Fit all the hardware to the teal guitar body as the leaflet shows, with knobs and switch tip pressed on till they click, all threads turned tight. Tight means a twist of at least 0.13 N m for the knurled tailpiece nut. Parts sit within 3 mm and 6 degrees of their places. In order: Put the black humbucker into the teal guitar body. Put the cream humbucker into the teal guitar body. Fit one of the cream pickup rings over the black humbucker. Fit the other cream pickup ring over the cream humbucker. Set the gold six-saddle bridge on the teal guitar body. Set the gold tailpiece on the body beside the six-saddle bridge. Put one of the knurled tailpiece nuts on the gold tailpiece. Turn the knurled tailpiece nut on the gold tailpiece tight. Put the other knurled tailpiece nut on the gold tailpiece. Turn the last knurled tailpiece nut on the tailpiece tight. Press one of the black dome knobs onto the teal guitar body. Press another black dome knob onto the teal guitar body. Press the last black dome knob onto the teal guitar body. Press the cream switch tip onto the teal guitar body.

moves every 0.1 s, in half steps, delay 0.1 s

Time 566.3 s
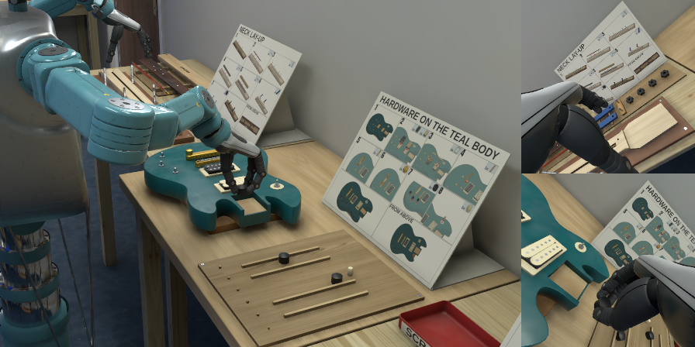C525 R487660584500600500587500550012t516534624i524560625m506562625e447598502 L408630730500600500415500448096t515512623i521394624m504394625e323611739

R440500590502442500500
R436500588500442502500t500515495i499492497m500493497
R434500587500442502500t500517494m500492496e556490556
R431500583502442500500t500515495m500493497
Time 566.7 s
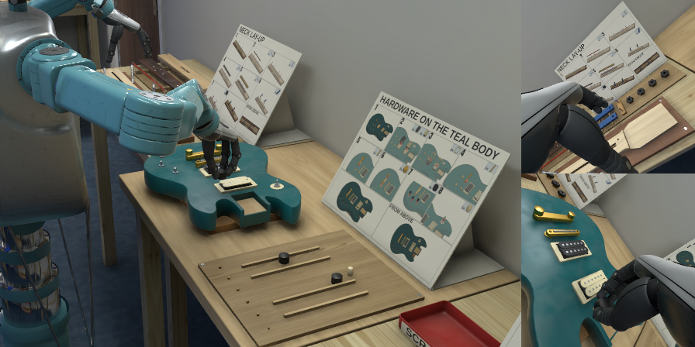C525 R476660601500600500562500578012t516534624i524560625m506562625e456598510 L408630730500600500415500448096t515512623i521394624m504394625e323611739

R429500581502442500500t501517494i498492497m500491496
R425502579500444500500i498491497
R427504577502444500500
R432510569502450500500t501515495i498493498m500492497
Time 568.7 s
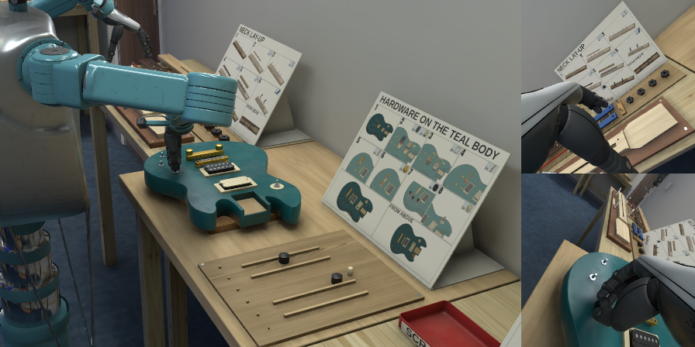C525 R448669631498600501489499599013t516533624i524560625m506562625e475600541 L408630730500600500415500448096t515512623i521394624m504394625e323611739

hold
hold
R500506500t501518494i498490497m500490496
R500514500t502521492i498489496m500489495
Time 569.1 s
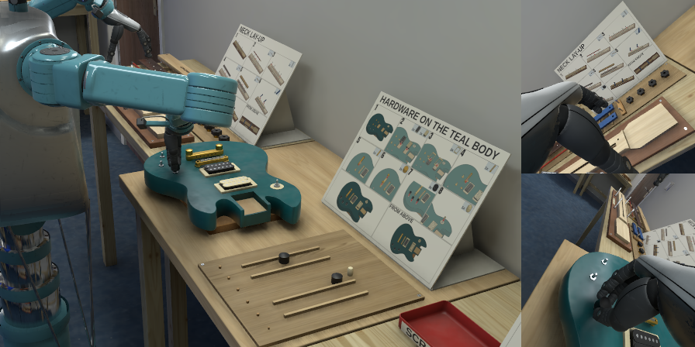C525 R448670631498600501489499599013t516534624i524560625m506562625e475600542 L408630730500600500415500448096t515512623i521394624m504394625e323611739

R502518500t502522492
R502516500i498489496m500489495
R500522500t502525490i498488495m500488495
R500526498t502528488i497486495m499486494
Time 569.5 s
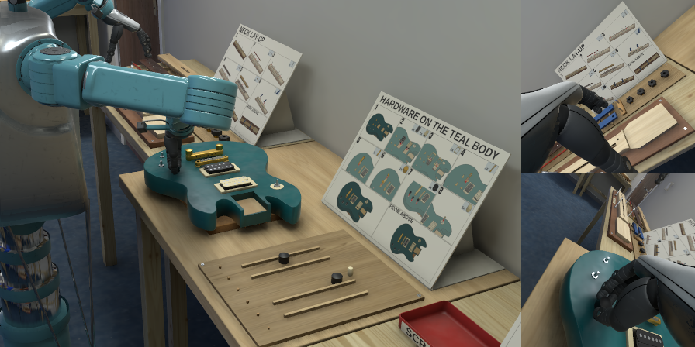C525 R448672631498600502489498599012t516533624i524559625m506561624e475601542 L408630730500600500415500448096t515512623i521394624m504394625e323611739

R500524498t504532485i497485494
R502520498498500500500
R502512498
R502504498
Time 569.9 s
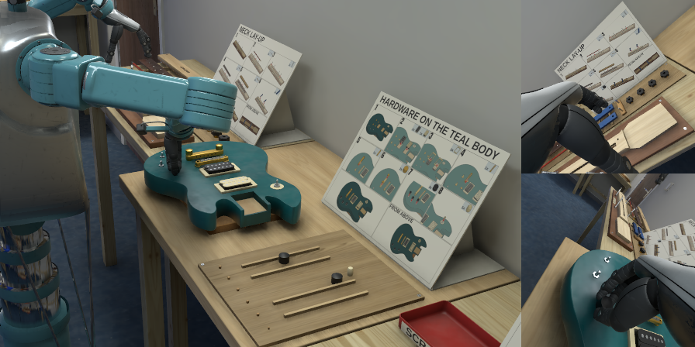C525 R448672631498600502489498599010t515534624i525558624m505561624e475602542 L408630730500600500415500448096t515512623i521394624m504394625e323611739

R502496500
R502492500
R500490502
R500492502t504530487m501485493
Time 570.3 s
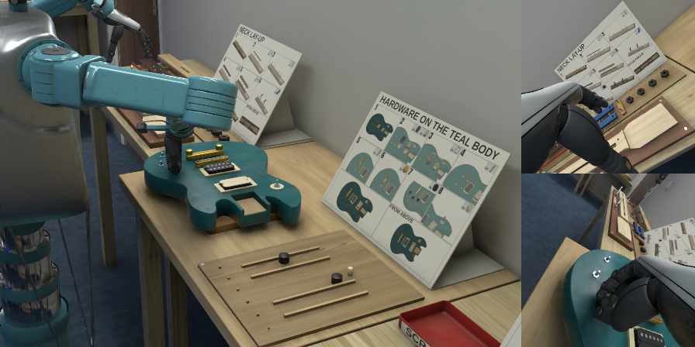C525 R448672631498600501489499599010t515535623i525559625m505562625e475601542 L408630730500600500415500448096t515512623i521394624m504394625e323611739

hold
hold
Rt502524491i496488496m499489495
Rt500508497i499496498m499496498
R500494500t500500499i500501500m499500500
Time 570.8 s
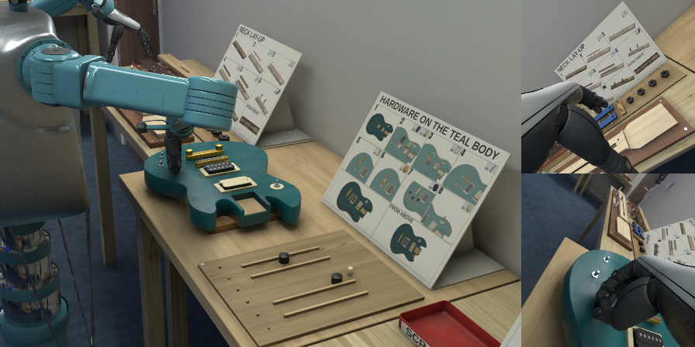C525 R448672631498600501489499599012t515534624i525559625m505562625e475601541 L408630730500600500415500448096t515512623i521394624m504394625e323611739

Rt500499500m500501500
Rt500499500i500502500m500502500
Rt500499500i500502500m500502500
Rt500495500i500506500m501506500
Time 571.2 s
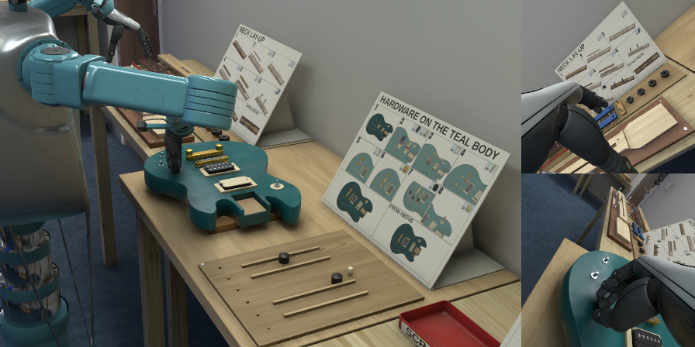C525 R448671631498600501489498599017t515531624i526562625m505564625e475601541 L408630730500600500415500448096t515512623i521394624m504394625e323611739

Rt500492500i500508500m501507500
Ri499506500m501505500
Rt500497500m500501500
Ri499500500m500499500
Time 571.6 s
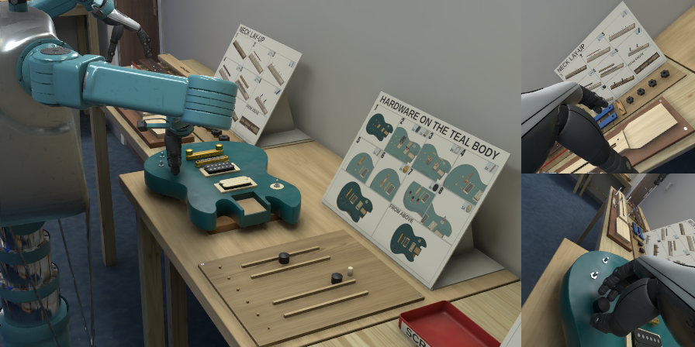C525 R448671631498600501489499599030t515524624i525569625m506570625e475601541 L408630730500600500415500448096t515512623i521394624m504394625e323611739

Ri499500500
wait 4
R498500500
hold
hold
hold
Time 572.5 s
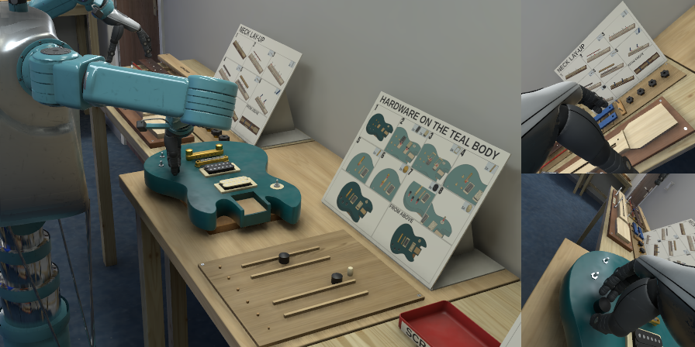C525 R448671631498600501489499599030t515524624i524569625m506569625e475601542 L408630730500600500415500448096t515512623i521394624m504394625e323611739

Re498510494
Re493532486
Re489548483
Re487554481
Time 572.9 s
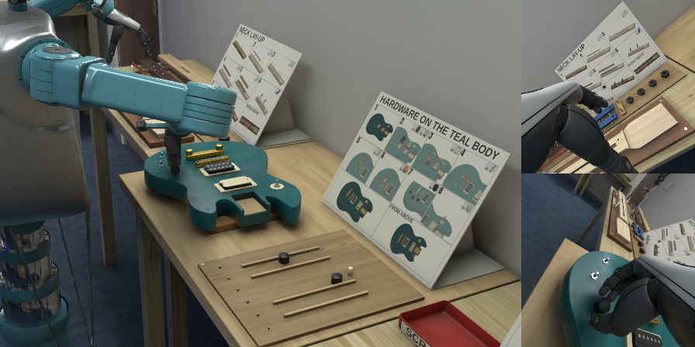C525 R448671631498600501489499599030t515524624i524569625m506569625e475604540 L408630730500600500415500448096t515512623i521394624m504394625e323611739

Re483556483
Re481558485
Re479558489
Re477558491
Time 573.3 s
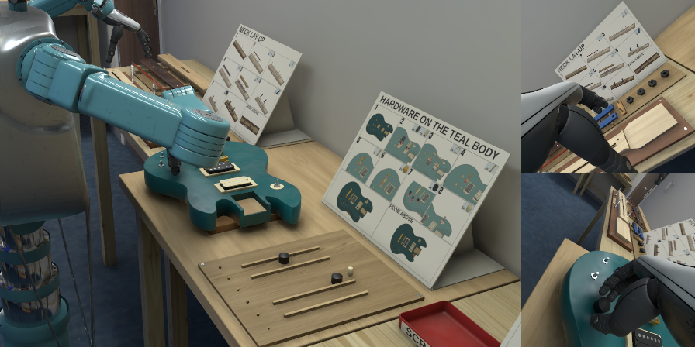C525 R448671631498600501489499599030t515524624i524569625m506569625e471616537 L408630730500600500415500448096t515512623i521394624m504394625e323611739

Re476558494
Re472558496
Re468560500
Re464562504
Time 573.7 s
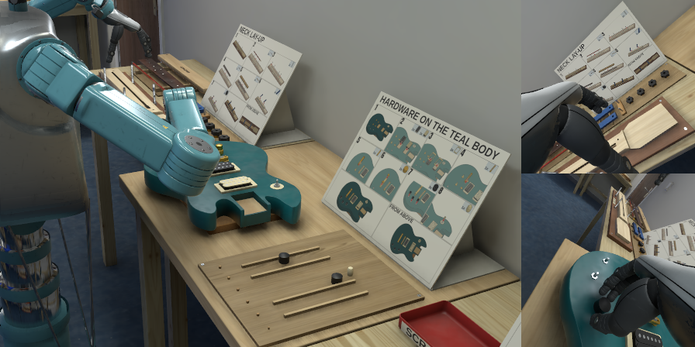C525 R448671631498600501489499599030t515524624i524569625m506569625e464631536 L408630730500600500415500448096t515512623i521394624m504394625e323611739

Re462564508
Re457566513
Re451568519
Re448566526
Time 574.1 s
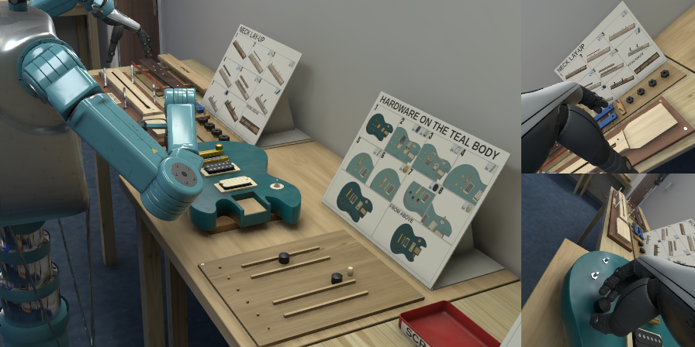C525 R448671631498600501489498599030t515524624i524569625m506569625e455645539 L408630730500600500415500448096t515512623i521394624m504394625e323611739

Re444566532
Re438564538
Re439556542
Re460534529
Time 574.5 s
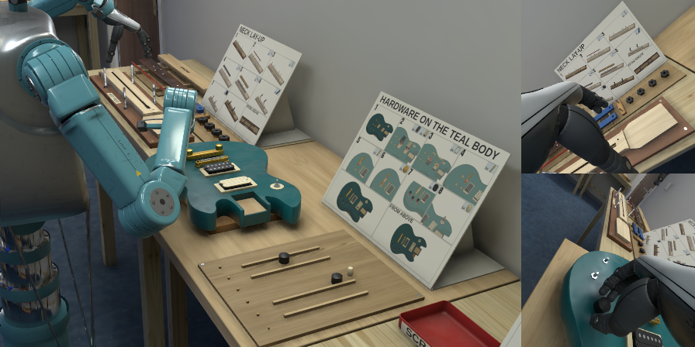C525 R448671631498600502489498599030t515524624i524569625m506569625e442659546 L408630730500600500415500448096t515512623i521394624m504394625e323611739

hold
hold
R500474500500502500500t500498500i500502500m500502500
R506450494500504500500
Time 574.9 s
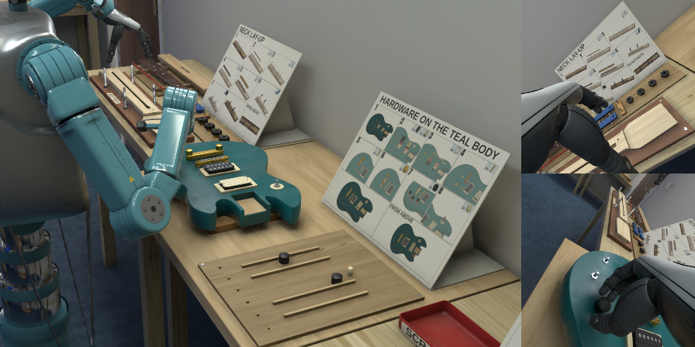C525 R448669631498600501490498599030t515524624i524569625m506570625e441660548 L408630730500600500415500448096t515512623i521394624m504394625e323611739

R526446472500510500500i500502500
R551456447498518500500
R565474430498522500500e504478444
R573492423498522500500e492482434
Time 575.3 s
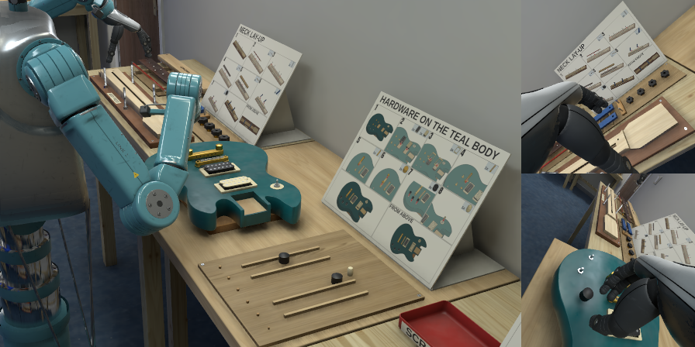C525 R457660621498600501501499600034t515522624i524571625m506571625e445655542 L408630730500600500415500448096t515512623i521394624m504394625e323611739

R575500421500522500500e485482431
R575500421500522500500e486480435
R575500421498522500500e484478443
R575500421498522498500e485480453
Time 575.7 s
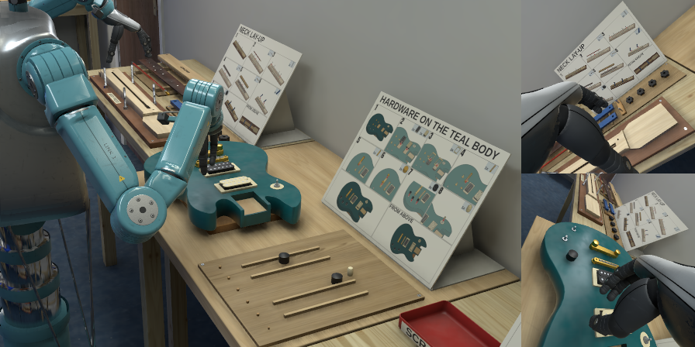C525 R471660606498600502515499599034t515522624i524571625m506571625e442652531 L408630730500600500415500448096t515512623i521394624m504394625e323611739

R575500423498522498500e485482461
R575502421498522498500e490484467
R575500421498522500500e492484472
R575500421498524500500
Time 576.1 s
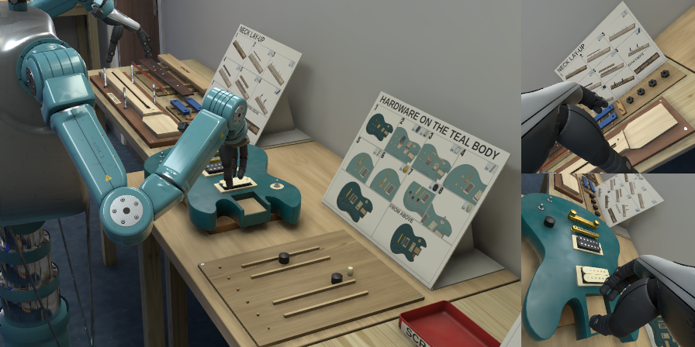C525 R489660586498600501533500594034t515522624i524571625m506571625e439648521 L408630730500600500415500448096t515512623i521394624m504394625e323611739

R575500423498524498500
R575502421498522498500
R575500421498522498500
R575500421498522498500
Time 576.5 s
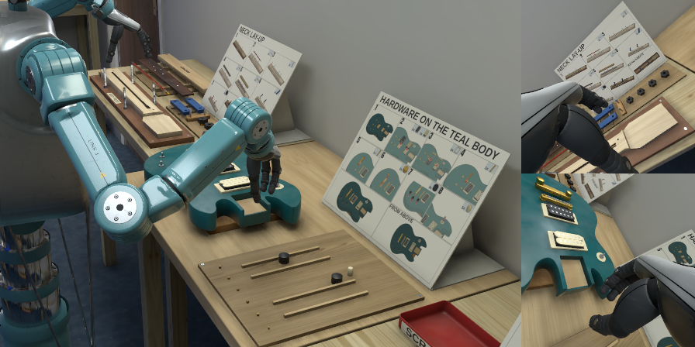C525 R502660571499600501547500588034t515522624i524571625m506571625e439645518 L408630730500600500415500448096t515512623i521394624m504394625e323611739

R575498423498522498500
R575500423498522498500
R575500421498522498500
R575502421500524498500
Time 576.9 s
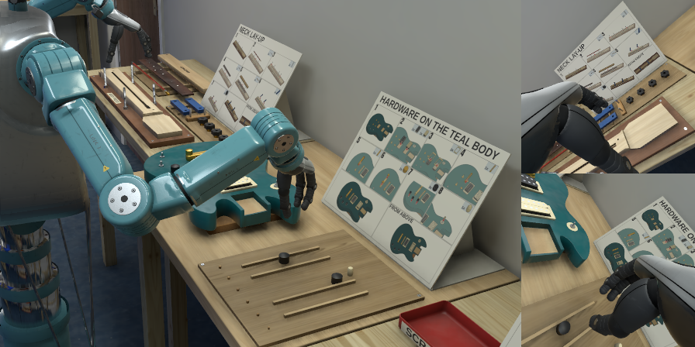C525 R520660552499600500562500578034t515522624i524571625m506571625e444638516 L408630730500600500415500448096t515512623i521394624m504394625e323611739

R573514423500524500500
R567528429498522498500
R553548446496520498500
R536562464498518498500
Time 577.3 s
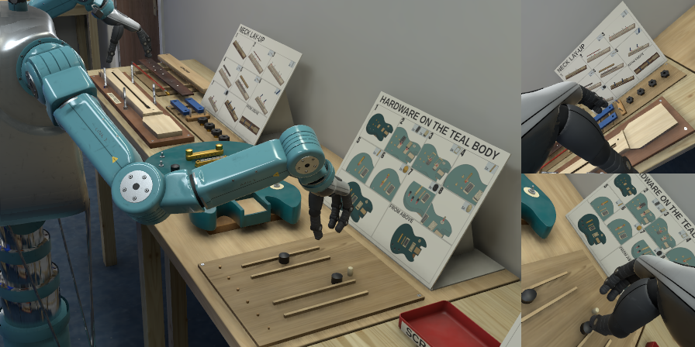C525 R533665536499600500574500567034t515522624i524571625m506571625e449634517 L408630730500600500415500448096t515512623i521394624m504394625e323611739

R519562483498512498500
R506550496498508498500
R500528500
hold
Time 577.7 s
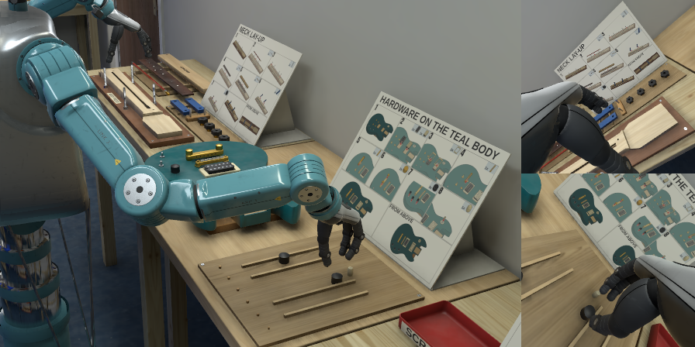C525 R536675534500600500578500562034t515522624i524571625m506571625e449637519 L408630730500600500415500448096t515512623i521394624m504394625e323611739

R500502500500500500500
hold
R500500502
R500502502
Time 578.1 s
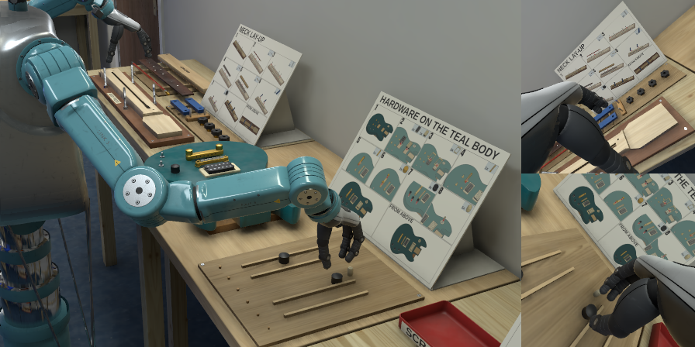C525 R536676534500600500578500562034t515522624i524571625m506571625e449637519 L408630730500600500415500448096t515512623i521394624m504394625e323611739

R502520500
R504538500
R502544500
R500538500
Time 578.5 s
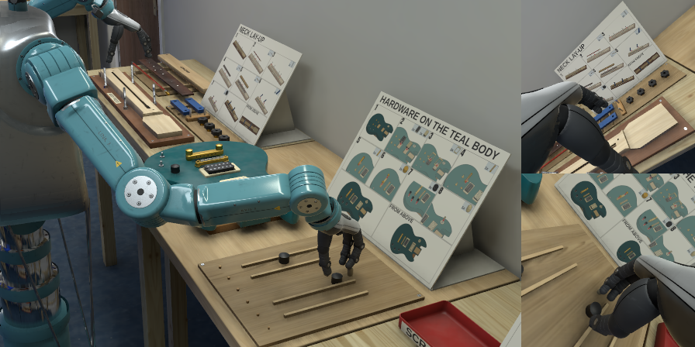C525 R536682534500600500578500562034t515522624i524571625m506571625e449638521 L408630730500600500415500448096t515512623i521394624m504394625e323611739

R500522500
hold
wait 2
Rt500506500i500495500m500495500
hold
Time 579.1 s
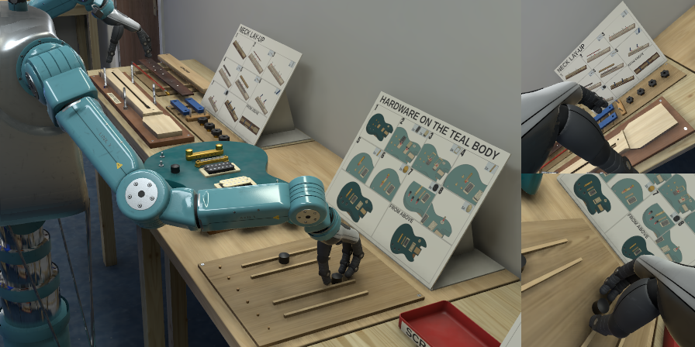C525 R536685534500600500578500562034t515523624i524571625m506571625e449639522 L408630730500600500415500448096t515512623i521394624m504394625e323611739

Ri500495500m500495500
Rt500504500i500495500m500495500
Rt500504500i500495500m500495500
Rt500504500i500495500m500495500
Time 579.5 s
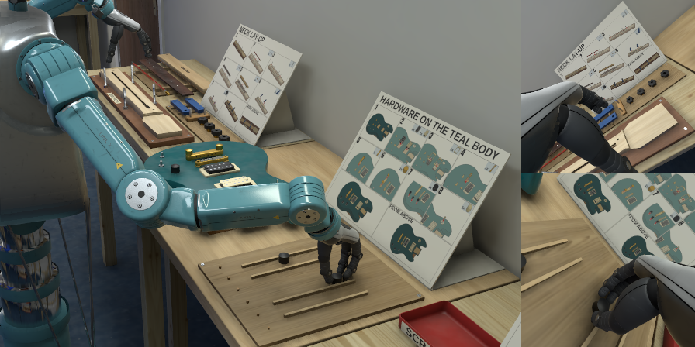C525 R536685534500600500578500562022t515528624i524565625m506565625e449639522 L408630730500600500415500448096t515512623i521394624m504394625e323611739

Rt500504500i500495500m500495500
Rt500499500i500495500m500500499
Rt500504499i499498499m500498499
Rt501512496i499496498m500495497
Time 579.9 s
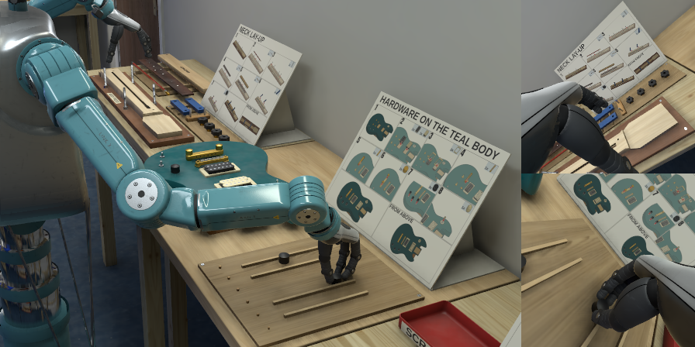C525 R536685534500600500578500562017t515529625i524560626m506562625e449639522 L408630730500600500415500448096t515512623i521394624m504394625e323611739

Rt501517495i499495498m500493498
hold
R500486500t501514496
R500462500t501512496i498494498m500492497
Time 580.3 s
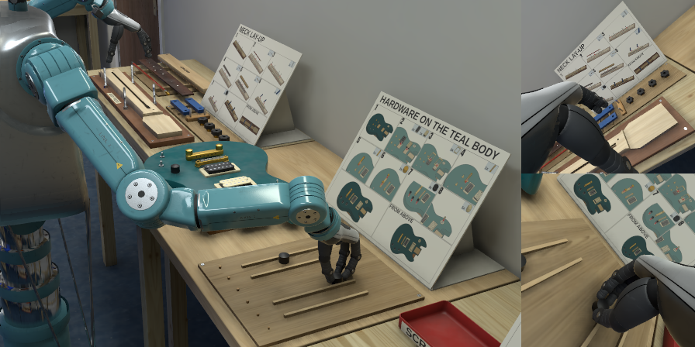C525 R536685534500600500578500562014t516532624i524560625m506562626e449639522 L408630730500600500415500448096t515512623i521394624m504394625e323611739

R494434506502494500500
R485414515502488500500
R468412532500482500500
R449428553500480500500t501515495i499493497m499492496e487502487
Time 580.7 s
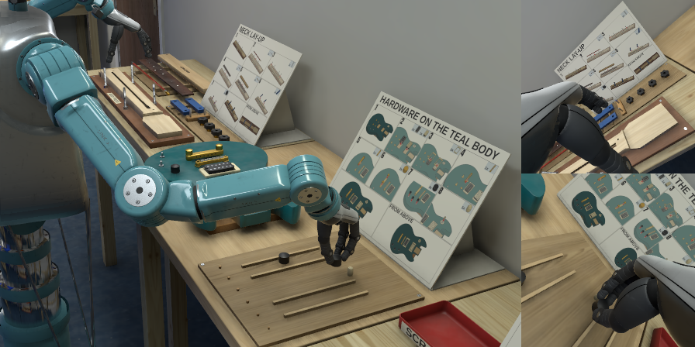C525 R534670536500600500575500567014t516532624i524560625m507562626e448635517 L408630730500600500415500448096t515512623i521394624m504394625e323611739

R434450568502478500500t501517495i499492497m499491496
R427470577502478502500t501519494i499491497m499490496
R423484581500478502500
R423494583500478502500
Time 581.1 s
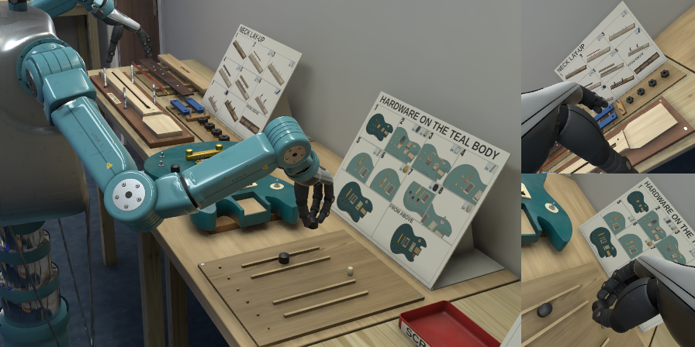C525 R520660551501600500563500578013t516532624i524560625m506561625e443639516 L408630730500600500415500448096t515512623i521394624m504394625e323611739

R421500583502478502500
R421502583502480502500
R421502581502480502500
R421502581502478502500
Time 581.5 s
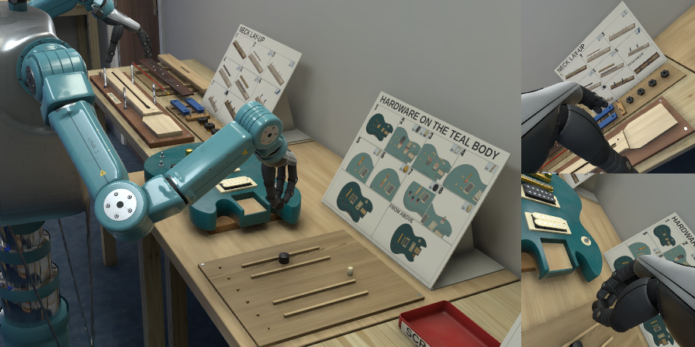C525 R504659569501600500551500586013t516533624i524560625m506561625e439644518 L408630730500600500415500448096t515512623i521394624m504394625e323611739

R421502583502478502500e495522520
R423500583502478500500e500522524
R423500583502478500500e504518526
R423500581500480502500e510514527
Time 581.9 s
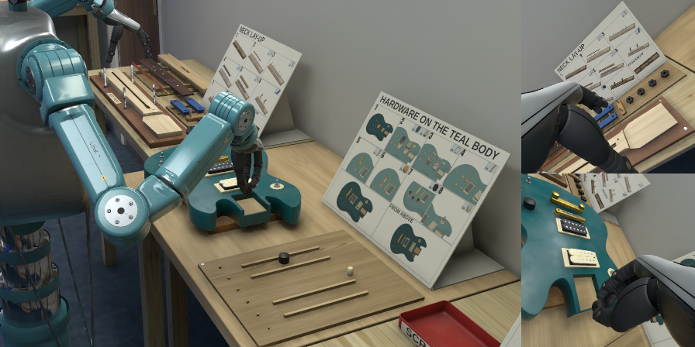C525 R490660585501600500538499592013t516533624i524560625m506561625e438648521 L408630730500600500415500448096t515512623i521394624m504394625e323611739

R423500581500480502500e512516535
R423500581502478500500e515518543
R423500583502478500500e517520549
R423500581502480502500e518520559
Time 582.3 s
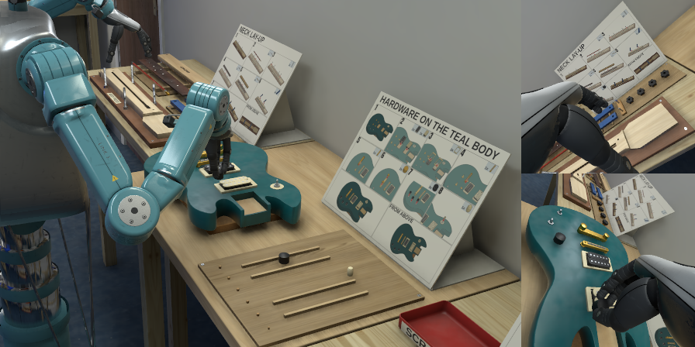C525 R472660605501600500522500598013t516533624i524560625m506561625e442652531 L408630730500600500415500448096t515512623i521394624m504394625e323611739

R423498581502480502500e516522567
R421498581502478500500e513522575
R423500581502478500500t501515495i498493498m500491496e509520582
R423502581500480500500t501517494i498492497e504518586
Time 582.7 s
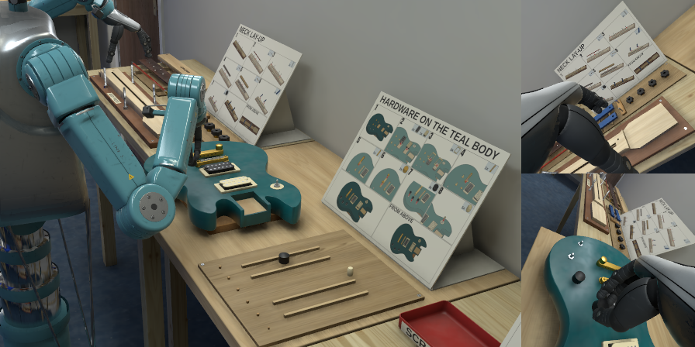C525 R456660623500600501506499600013t516533624i524560625m506561625e445657546 L408630730500600500415500448096t515512623i521394624m504394625e323611739

R427504577500480502500t500515495i498493497e497516582
R433508571502482500500t501517494i498492497
R449518551502486500500t501518494m500490496
R472530530502492500500
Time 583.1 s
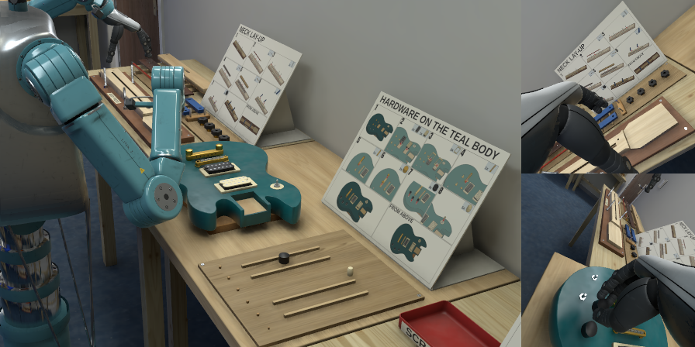C525 R441661639500600501493499600013t515532624i524560625m506561625e444659561 L408630730500600500415500448096t515512623i521394624m504394625e323611739

R491530511502496502500t501515495i499493498m500492496
R498516502t500512496i499494498m500493497
R500504500500500500500
hold
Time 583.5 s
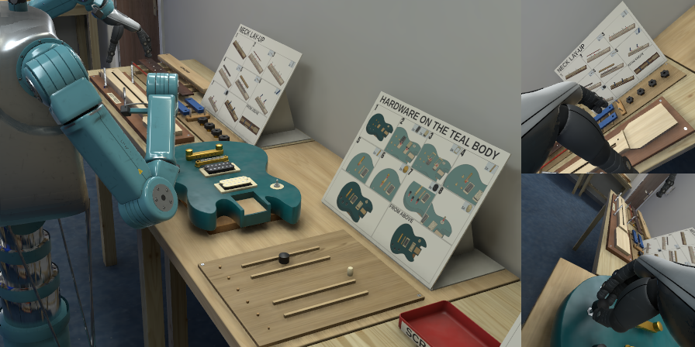C525 R439666642500600501490498599014t515532624i524560625m506562625e443661561 L408630730500600500415500448096t515512623i521394624m504394625e323611739

hold
R500510498
R498518498500500498500
R498514498
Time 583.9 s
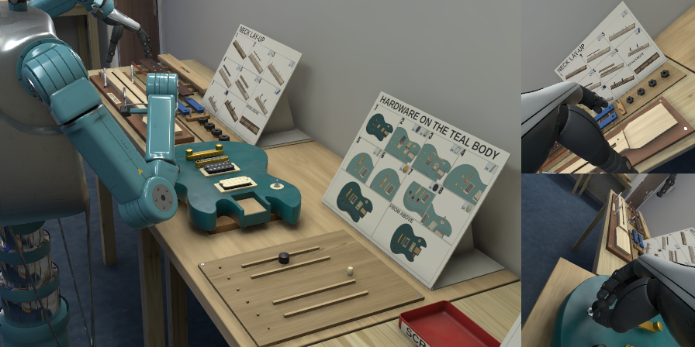C525 R439667642500600501490499599014t515532624i524560625m507561625e442661559 L408630730500600500415500448096t515512623i521394624m504394625e323611739

hold
hold
R500508500t501516495i498494498m499491496
R500514500t502522492i498491497m499489495
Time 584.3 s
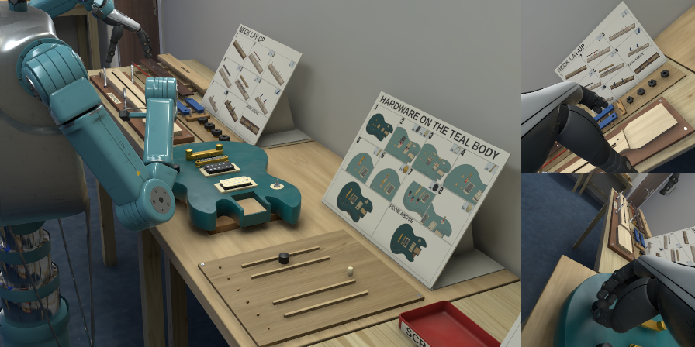C525 R439668642501600501490499599014t515532624i524560625m507561625e441661559 L408630730500600500415500448096t515512623i521394624m504394625e323611739

R500516500t502523492i498490497m499488495
R500516500
R500520500t502524491i498489496m500488494
R500524498t503527489i498488495m500487494
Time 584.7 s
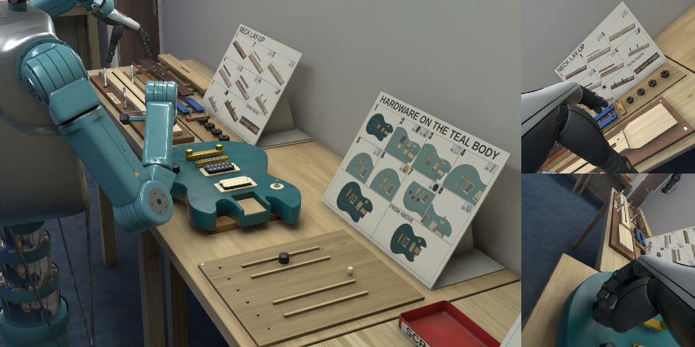C525 R439670642501600502490498599013t515532624i524559625m506561625e440661558 L408630730500600500415500448096t515512623i521394624m504394625e323611739

R502522500t504530487i497487495m500486493
Rt504532486i497486494m499485493
R500510500
R500502498
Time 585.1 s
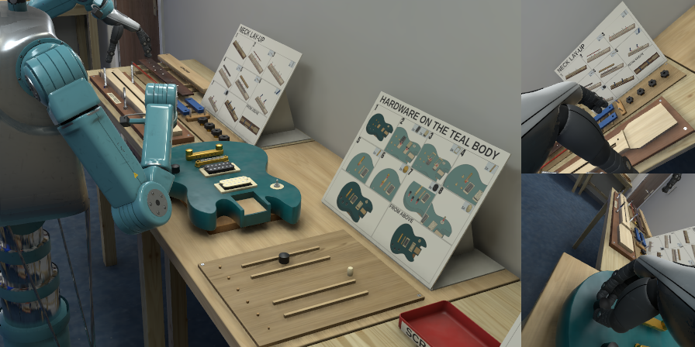C525 R439671642501600502490498599012t514533624i524558624m506560624e440662557 L408630730500600500415500448096t515512623i521394624m504394625e323611739

R502494500
R502490500
R500490500
hold
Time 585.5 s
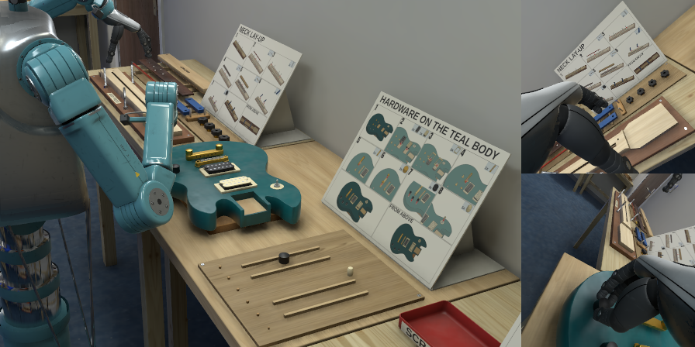C525 R439671641501600501490499599012t515533624i524559625m505561625e441661558 L408630730500600500415500448096t515512623i521394624m504394625e323611739

hold
Rt503524491i497489496m500488495
Rt501508498i499496499m500496499
Rt500499500i500501500m500501500
Rt500499500
Rt500499499i500501499m500502499
